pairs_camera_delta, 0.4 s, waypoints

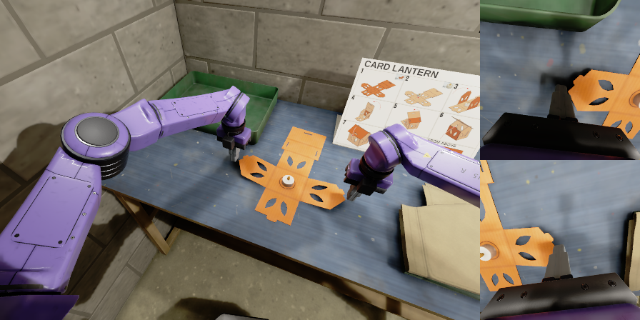R 319 99 628, 0 61 79, 93 29 -23, 0. L -18 -13 748, 0 65 76, 89 34 -29, 0. Base. Camera 593, 0 -66 -75

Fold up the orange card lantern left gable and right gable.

R: position x=+8 y=+24 z=+20 rotation rx=-3.5 ry=+2.6 rz=+3.7 grip=+1 | L: position x=+0 y=+9 z=+12 | base forward=+0 left=+0 turn_left=+0.0
